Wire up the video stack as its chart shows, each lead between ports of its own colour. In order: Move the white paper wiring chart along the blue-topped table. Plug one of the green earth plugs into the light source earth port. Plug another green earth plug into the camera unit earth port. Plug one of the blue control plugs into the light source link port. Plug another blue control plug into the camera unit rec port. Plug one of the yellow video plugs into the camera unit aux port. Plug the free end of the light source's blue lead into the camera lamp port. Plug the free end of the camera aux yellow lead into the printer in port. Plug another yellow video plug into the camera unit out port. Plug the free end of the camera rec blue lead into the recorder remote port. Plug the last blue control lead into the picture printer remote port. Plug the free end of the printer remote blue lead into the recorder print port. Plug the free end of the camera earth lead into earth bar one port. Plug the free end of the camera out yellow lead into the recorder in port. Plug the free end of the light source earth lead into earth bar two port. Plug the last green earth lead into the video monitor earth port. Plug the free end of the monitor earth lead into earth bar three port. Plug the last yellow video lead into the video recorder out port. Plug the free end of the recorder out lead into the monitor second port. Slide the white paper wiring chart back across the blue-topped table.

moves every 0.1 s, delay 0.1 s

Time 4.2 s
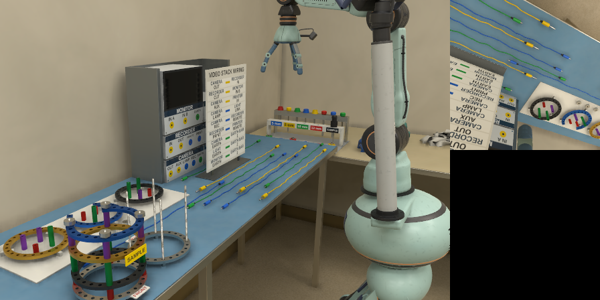C516 R557534632499600500445500417142t500418647i571541647m429541647e624491581

hold
R500496500
R500488500e500490500
R500481500e501480499
R498479502500500501500e502475499
R497485502500500500500e501478499
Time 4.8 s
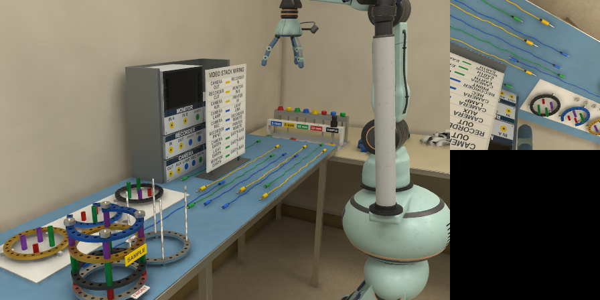C516 R557527632498600501445500417142t500418647i571541647m429541647e624487581

R500492500e501486500
R502499499500500499500
hold
hold
hold
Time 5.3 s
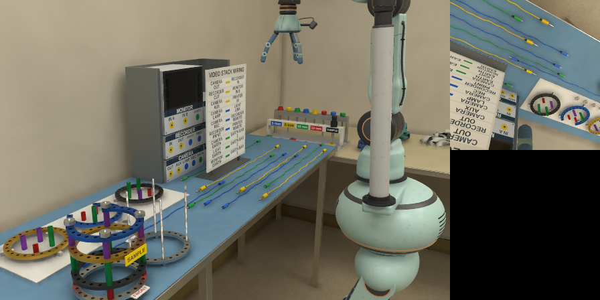C516 R557524632500600501445500417142t500418647i571541647m429541647e624481581

hold
hold
hold
hold
hold
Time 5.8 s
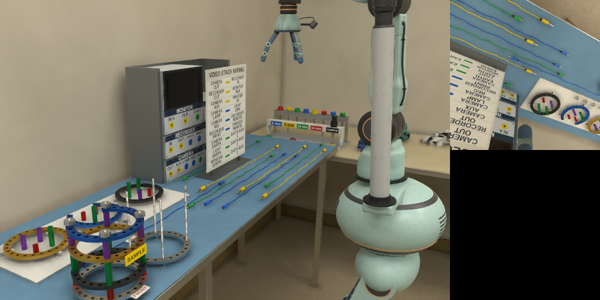C516 R557524632499600501445500417142t500418647i571541647m429541647e624481581

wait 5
R500499500t500511500i491495500m509495500
R500498500t500512500i490494500m510494500
Rt500511499i491495499m509495499
Rt500507499i491495499m509495499
Rt500506500i490494500m510495500
